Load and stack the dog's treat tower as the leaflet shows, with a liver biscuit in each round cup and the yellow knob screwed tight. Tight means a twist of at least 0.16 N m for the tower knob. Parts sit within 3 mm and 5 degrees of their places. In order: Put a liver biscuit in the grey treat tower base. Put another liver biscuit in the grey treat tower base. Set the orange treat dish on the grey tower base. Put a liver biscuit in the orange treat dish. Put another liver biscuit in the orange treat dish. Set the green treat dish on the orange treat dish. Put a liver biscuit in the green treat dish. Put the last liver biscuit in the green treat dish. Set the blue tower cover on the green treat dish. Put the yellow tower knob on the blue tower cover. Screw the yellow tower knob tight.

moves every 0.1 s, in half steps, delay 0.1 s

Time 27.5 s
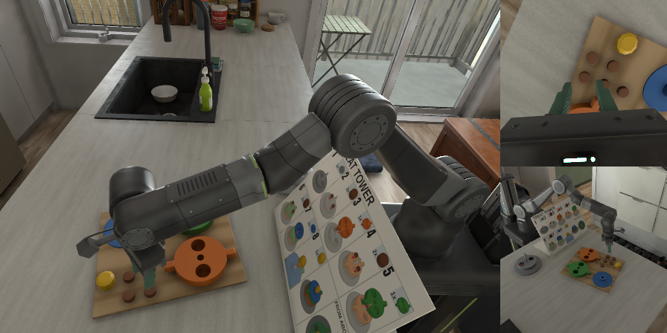C540 R455652339492599493432500573038e544559356

hold
hold
R503516503
R503534503
R501552501
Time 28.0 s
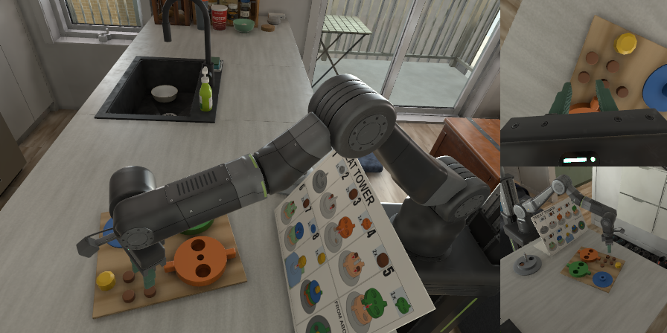C540 R454653339492599493432500573038e544559356

R503560500
R503552500
R501532501
R503514503
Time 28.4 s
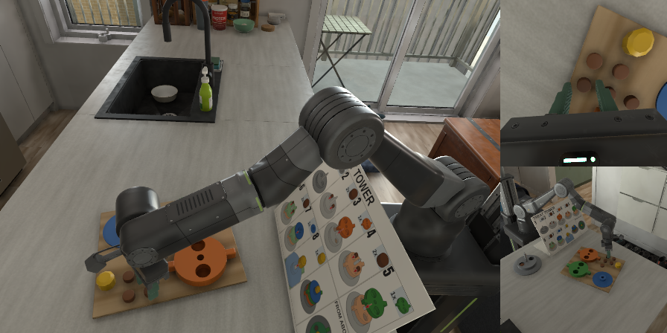C540 R454665339493599493432500573038e541564355

hold
hold
R501498501500500500495
hold
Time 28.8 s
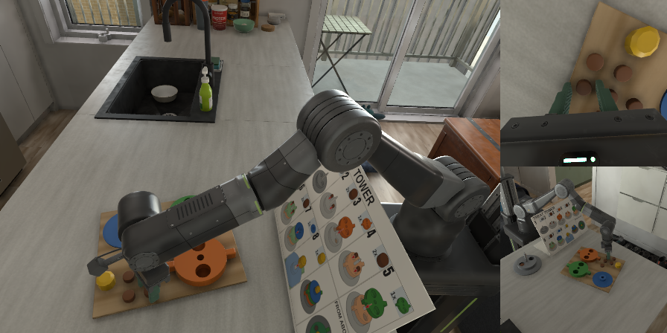C540 R455667339492599493432500573038e540565355

hold
hold
R503496500500500500495
hold
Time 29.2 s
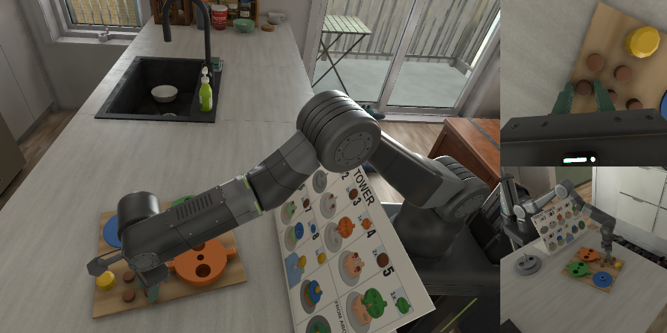C540 R454667339493599493432500573028e540565355

R501498501500500500495
hold
R503500503500500500495
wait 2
R501500501500500500505
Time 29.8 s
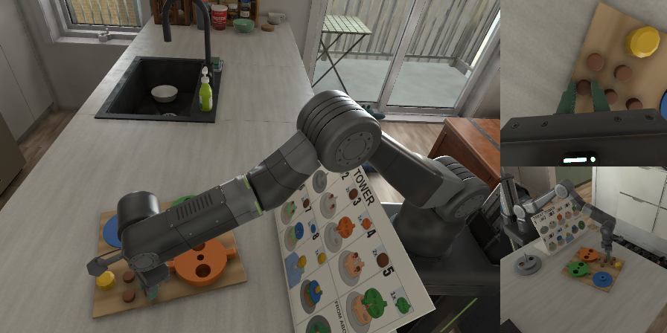C540 R455667339493600493432500573023e540565355

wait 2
R501482501
R506464506
R522446524
R540442544
R554452563
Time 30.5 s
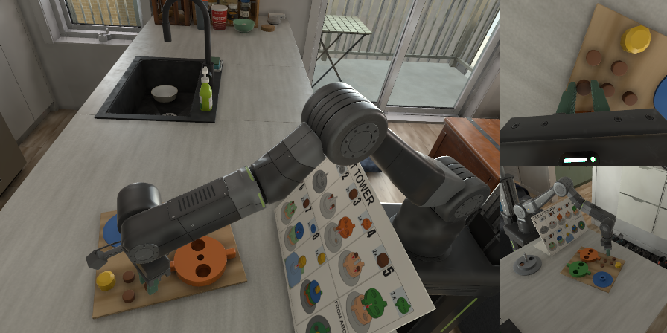C540 R456661341493600493432500573023e543560357

R565472574
R569482578
R571482579
R571482576
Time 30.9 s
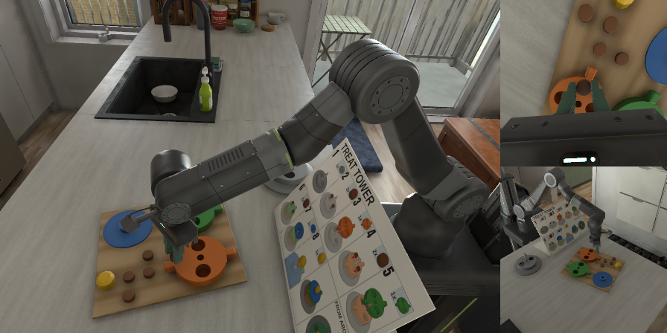C540 R469654356492599493432500573023e553546365

R571482576
R569484578
R569484578
R569482578
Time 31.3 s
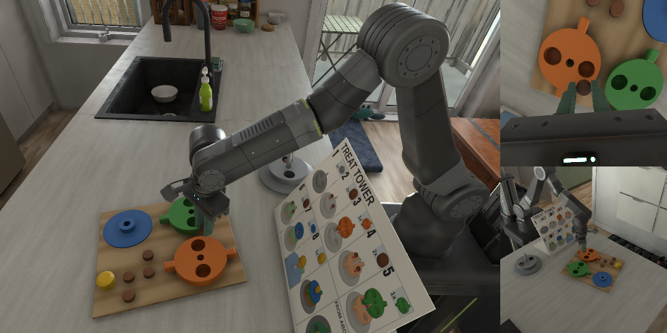C540 R484650372492599493432500573023e563536374

R571482576500498500500
R571482576
R569482578
R569484578
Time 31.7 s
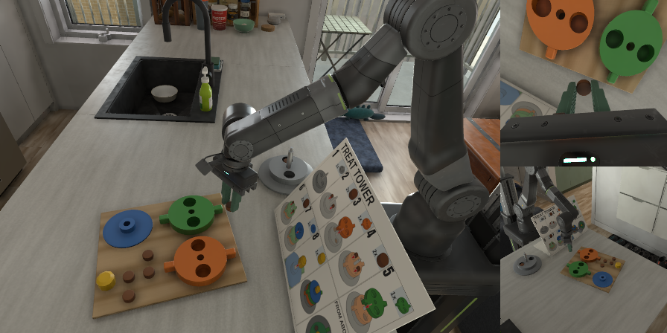C540 R499647389492599492431500572023e574528382

R571484576
R571482576
R571482576
R569482578
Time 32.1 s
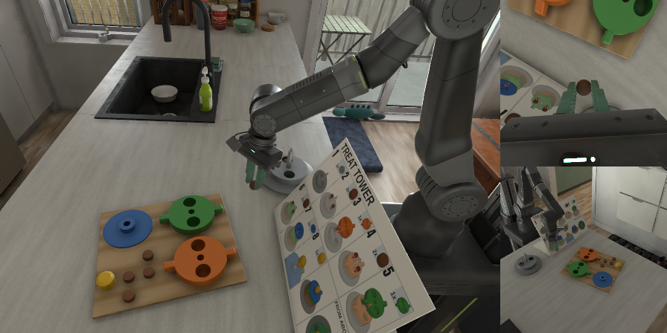C540 R514643406492599492431500572023e584523389

R568482577
R569484575
R568484574
R561484567
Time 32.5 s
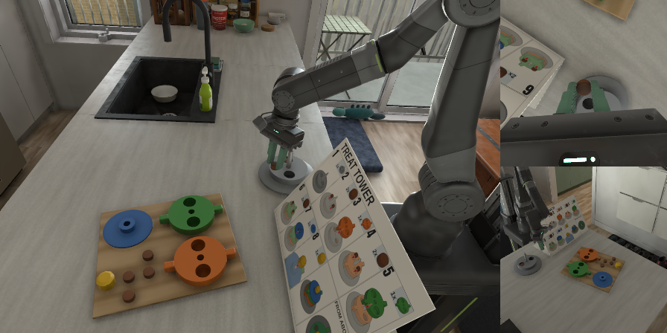C540 R528640423492599492431500572023e594520394

R552486556
R536490540
R523494525
R512498511
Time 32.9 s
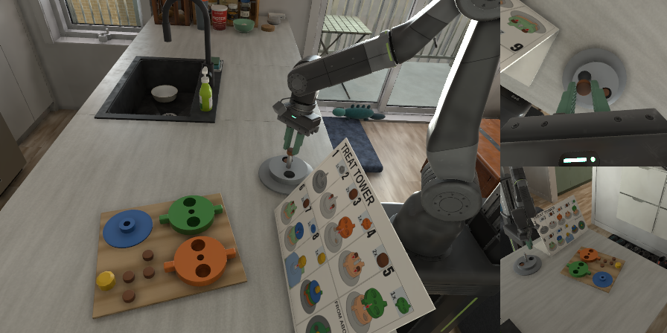C540 R539637435492599492431500572023e601518397

hold
hold
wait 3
R500500497
hold
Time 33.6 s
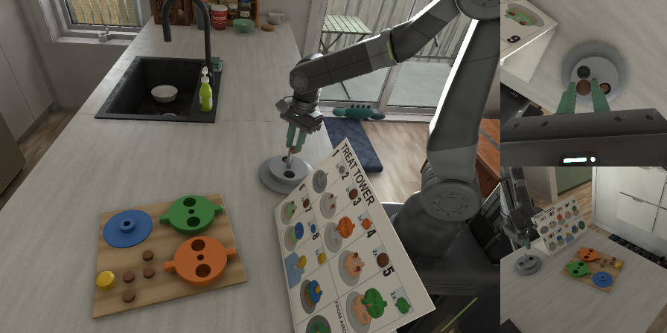C540 R541637436492599493431500572023e601518397

hold
hold
R501518499
R501540499
R501566499
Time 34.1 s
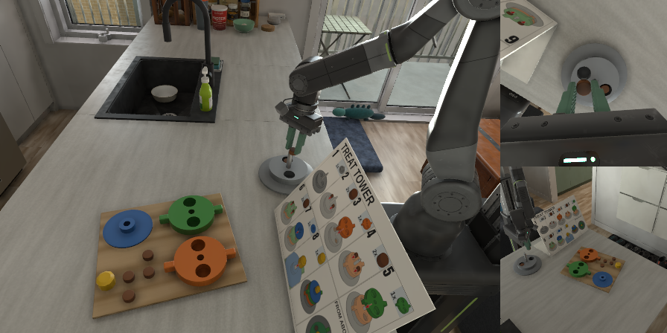C540 R541640436492599493431500572023e600518398

R501582499
R501580499
R503564497
R501544499
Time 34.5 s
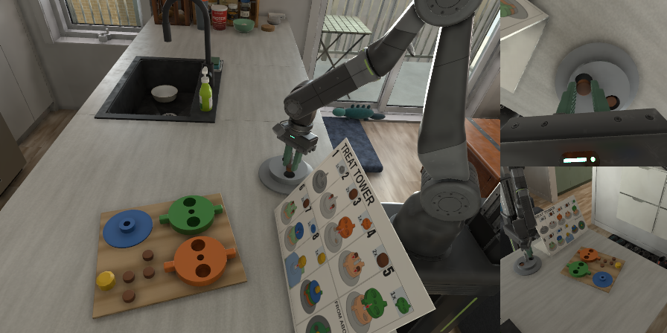C540 R541656436493599492431501572023e589523403

R503528500
R504514499
R501504499500500500510
R501498499500498500508
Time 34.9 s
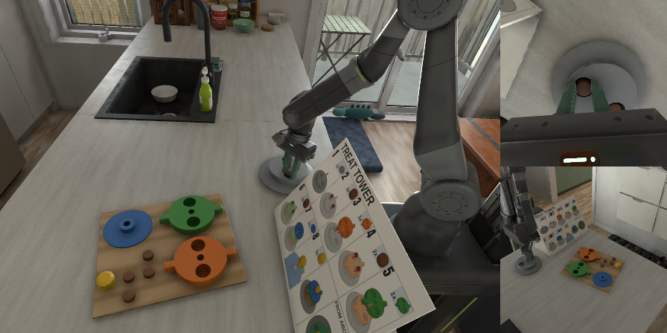C540 R541662436492599492431500572023e583526406

R501498499
hold
hold
hold
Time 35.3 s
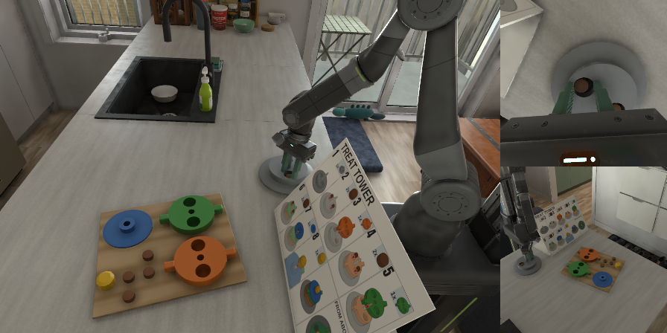C540 R541662436493599492430500572031e583526406

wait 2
R501482499
R501462499
R501434499
R501418499
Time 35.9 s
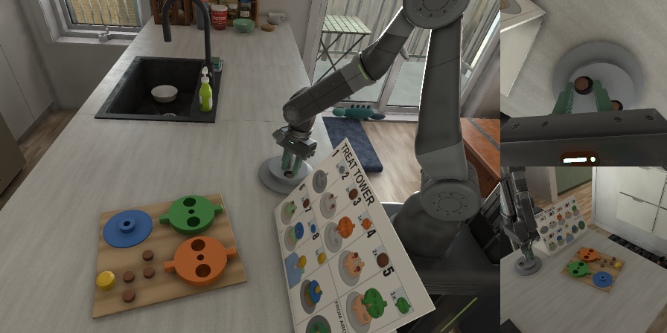C540 R541658436493599492430500572031e586524404

R503428500503490497500
R504454499508478494500
R504482499510470493500
R503500497510470493500
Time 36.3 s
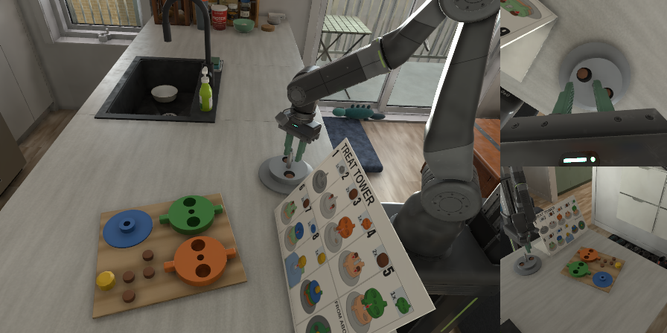C540 R541644436495600495425500566031e596520399

R504526499506476494500
R504548499504482496469
R501564499
R501566499
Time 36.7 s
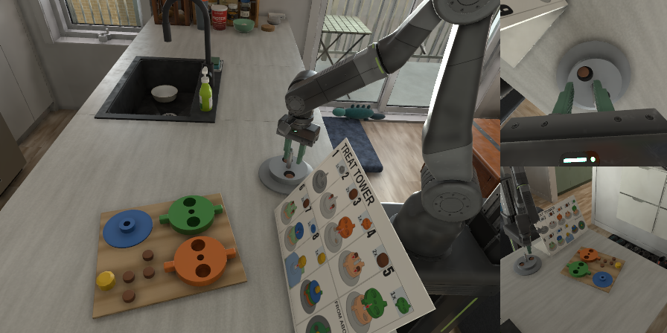C540 R542649436500600499414500551031e592521399

R501552499
R501532499
R501516499
hold
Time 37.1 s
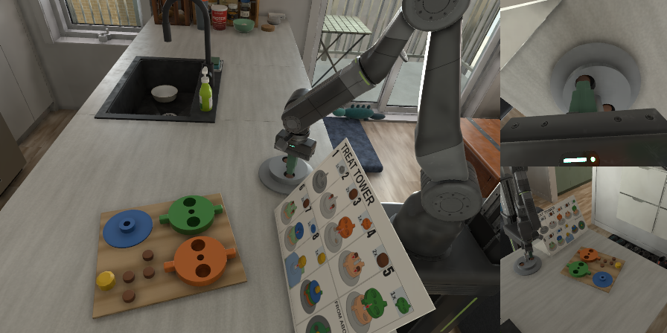C540 R542660436500600500414501551000e583525403

R503504500
R503508500
R501512499
R501512499
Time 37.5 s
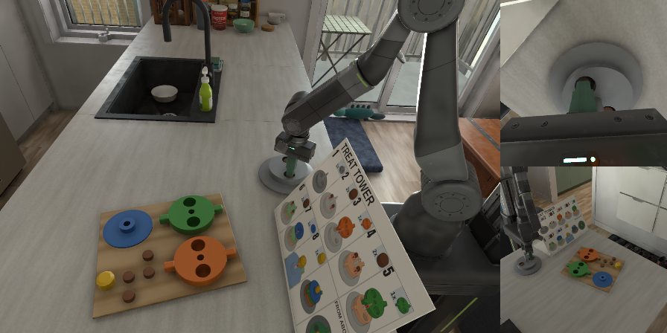C540 R542662436500600500414500551000e581526403

R501508499
hold
hold
R501502501
R500502503
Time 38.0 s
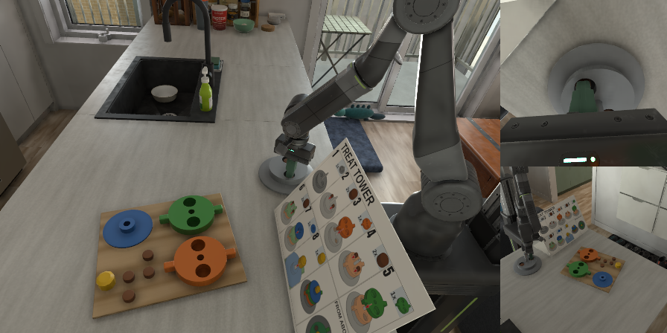C540 R542663436500600500414500551000e580527404

R499502504
R500502506
hold
hold
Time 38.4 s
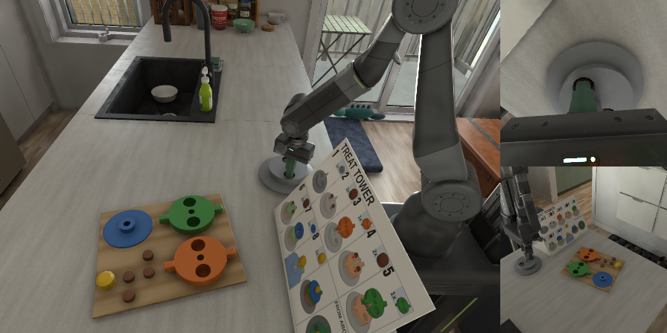C540 R542663437500600500414500551000e580527404

R500500500
R500490500
R500478500
R501472499
R501476499
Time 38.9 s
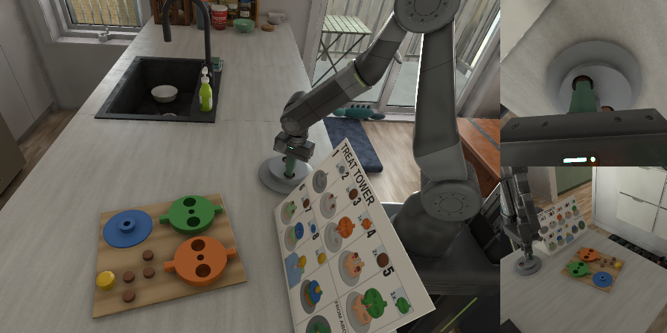C540 R541661437500600500414500551000e581526404

R501486499
hold
hold
hold
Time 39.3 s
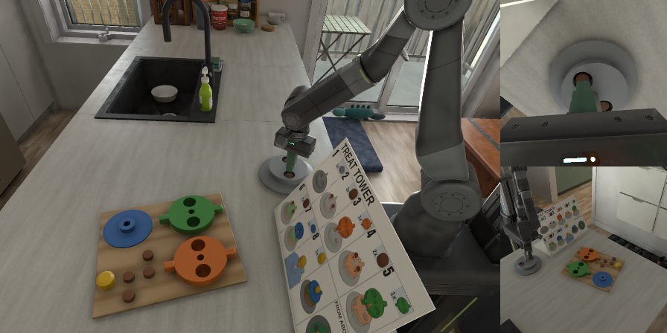C540 R541658437500600500414500551000e584525403

R501480499
R494462494500502500500
R466460472499510504500
R437470447496518507500
R422484431493524507500
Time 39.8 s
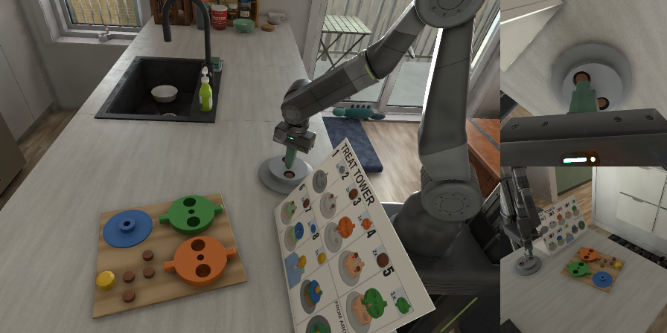C540 R538652435499600499415499553000e587523400

R421494421492528509500
R426496415490528510500
R433496408492528511536
R440496404492530511500
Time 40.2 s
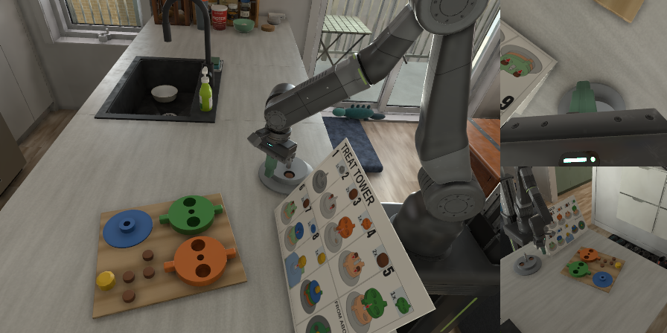C540 R522650419493600495427498569000e583524394

R447496399492530511500
R453496399492530511500
R458496396492528511500
R464496393490528510500
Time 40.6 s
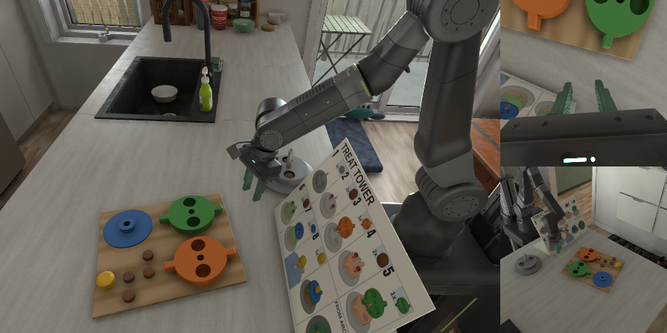C540 R509649397483598493445497583036e581524386

R468494395490528510500
R470496404492526511500
R476496418493522510500
R483496439494516506500
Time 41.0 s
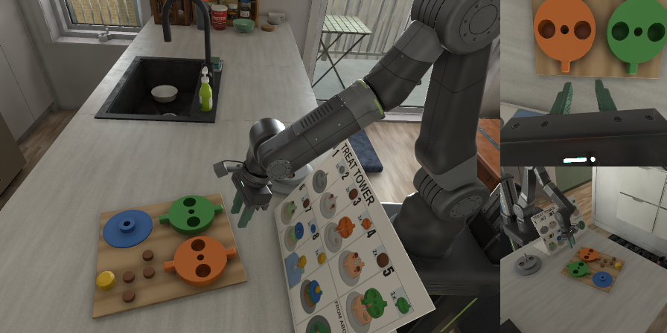C540 R502649375474596491463498593036e581525376

R489496462496510504500
R495500482
hold
R501498501
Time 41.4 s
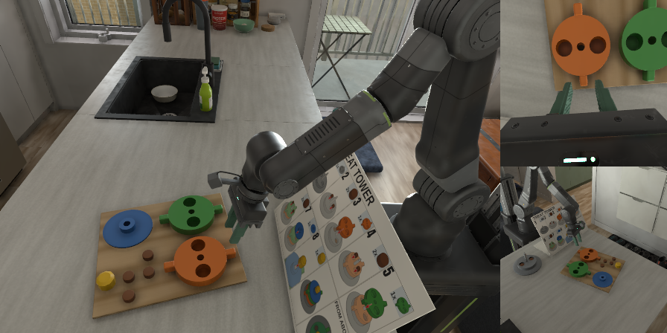C540 R499648366471595491471500596036e580526372

hold
hold
hold
R503500503
hold
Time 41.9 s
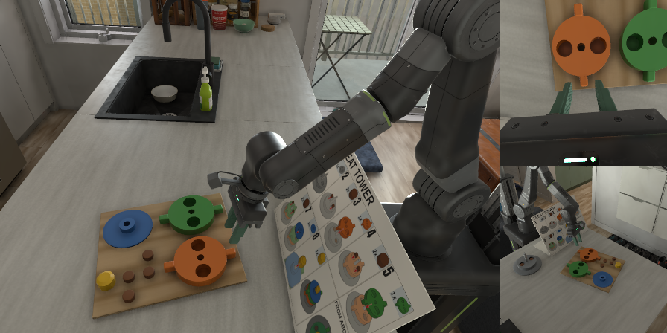C540 R499648366471595491471500596036e580526372

R503498503
hold
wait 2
R503514500
R501530499
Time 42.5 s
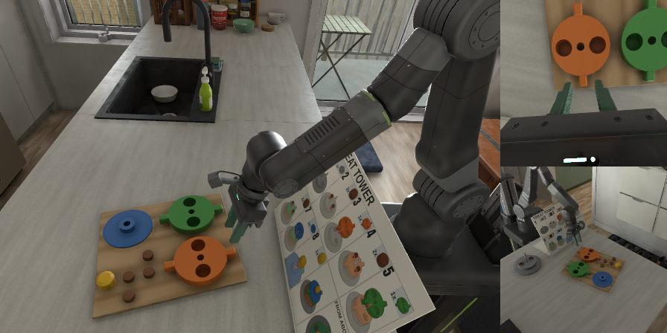C540 R499648366470595491471500596036e581526373

R501550499
R501562499
R501564499
R501556499
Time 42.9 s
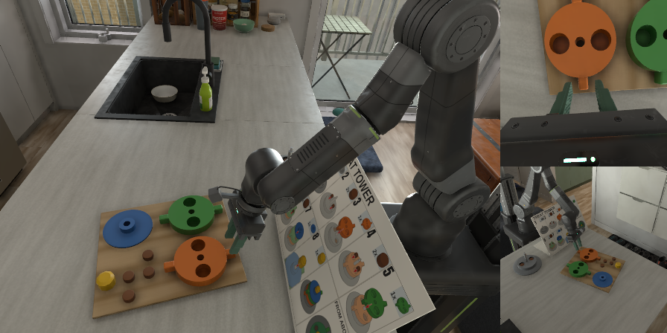C540 R499660366471595491471500596036e573530370

R503540500
R503524500
R503510500
R503504500500502500500
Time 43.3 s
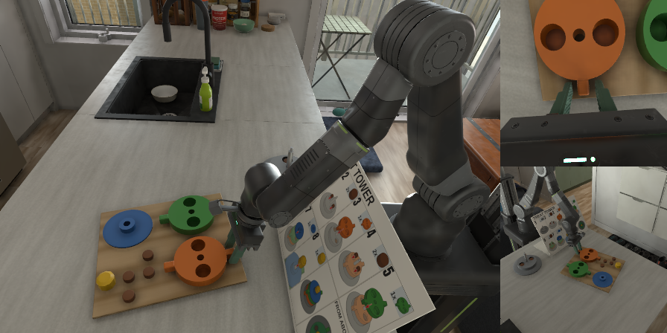C540 R499668366471595491471500596036e567534368

hold
R501498501500500500464
hold
hold
hold
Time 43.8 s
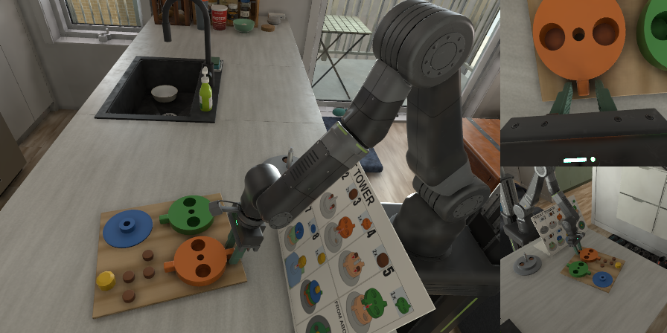C540 R499668366471595491471500596036e566535368

hold
hold
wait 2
R503482500
R504462504
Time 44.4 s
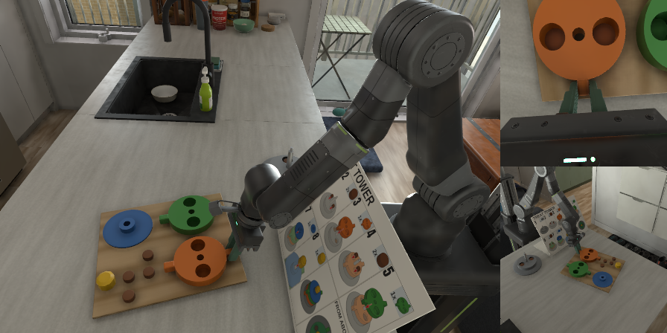C540 R499668366471595491471500596017e566535368

R509440525499496501500
R515430548499490501500
R524436570499486501500
R530450584500484500500
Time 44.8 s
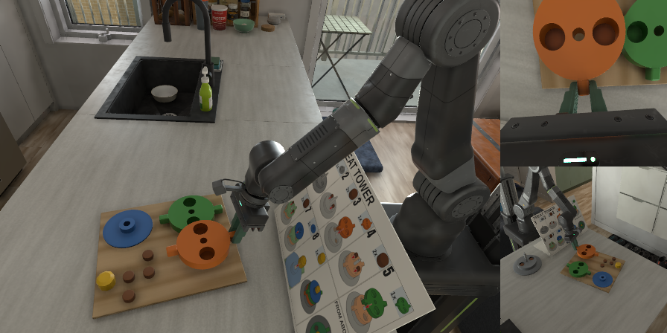C540 R501656372471595489467501594017e575528373

R531458591501484501500
R531460591501486501500
R536462590500488500500
R541464590500490500500
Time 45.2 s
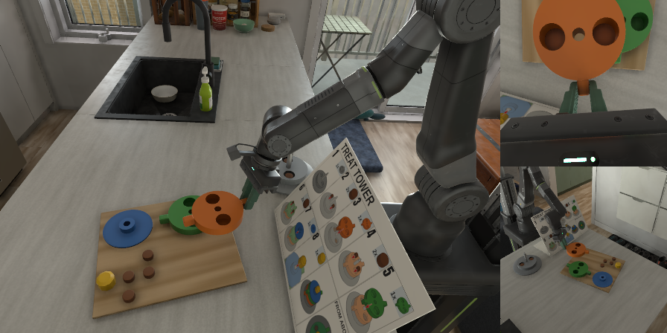C540 R508647392472595486456500590017e584523384

R547466587
R554470585
R560474582500506500500
R564478581500510500500
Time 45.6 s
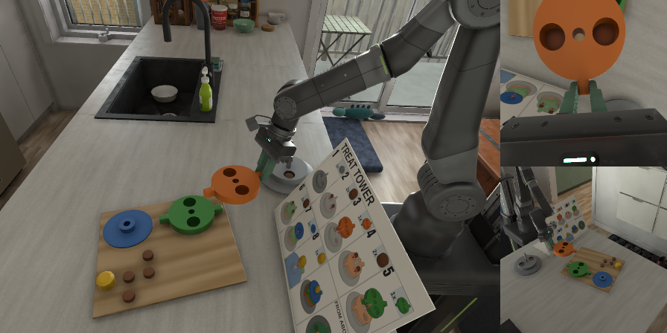C540 R518640410473595485453501588017e594520391

R569482578501516499500
R575486572501520499500
R579488568501524501500
R583492566501528501500
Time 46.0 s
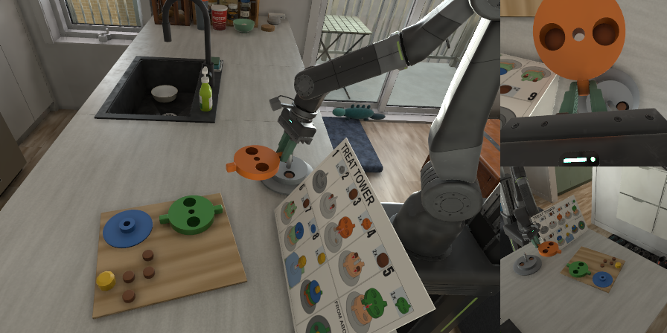C540 R533637427471595488464501593017e604517394

R586496561501532499500
R585498556501534499500
R577500549500532500500
R567500543500528500500
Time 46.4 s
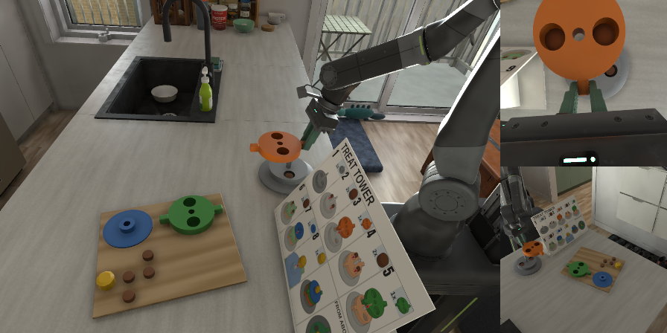C540 R551636440469595496487500599017e614515394

R549500530501520499500
R531500519501514499500
R513500510
hold
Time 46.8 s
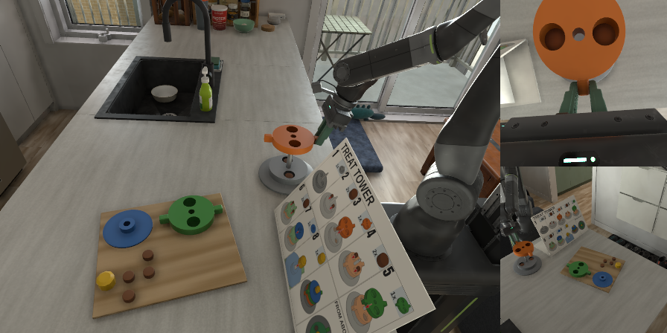C540 R560636446469595500500500600017e618515393

hold
R500498497
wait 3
R499500496
hold
